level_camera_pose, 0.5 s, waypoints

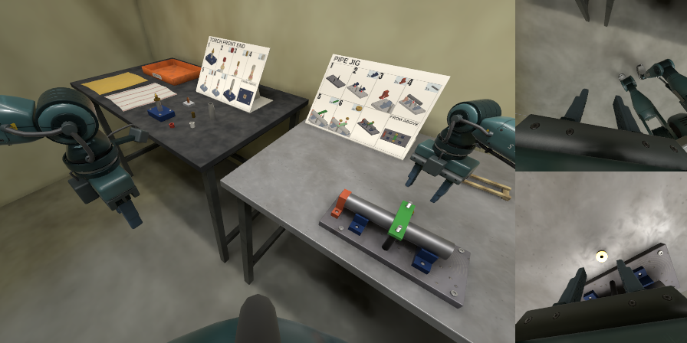R 429 419 406, 1 100 0, 53 -1 -85, 56. L -254 350 273, 0 100 0, 76 0 -65, 46. Base. Head 0 41. Camera 1335, 0 66 75, 100 0 0
R607605351501600500553499415056 L437588318500600500576500435046 B500500500 E500500

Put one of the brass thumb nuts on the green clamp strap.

R606625350501600500553499415056
